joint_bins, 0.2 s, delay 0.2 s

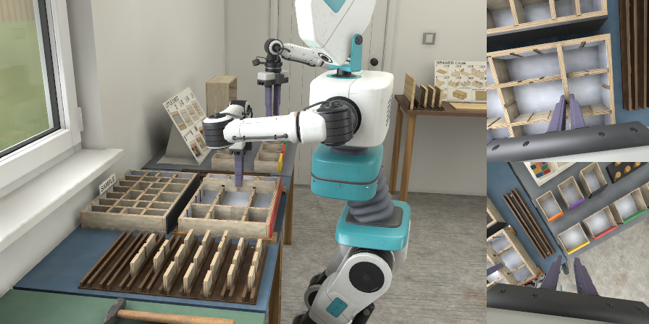R joints 118 72 -100 106 -77 104 62, 400 -379 239, 0 0 -100, -45 -89 0, 30. L joints 82 6 -89 90 -98 90 95, 413 -39 65, 0 0 -100, 20 -98 0, 9. Torso joints 331. Base. Camera -151 1438 666, 33 -89 -32, -94 -35 0

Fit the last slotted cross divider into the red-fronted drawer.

128 128 128 128 128 128 128 61 128 128 128 128 128 128 128 1 128 128 128 128
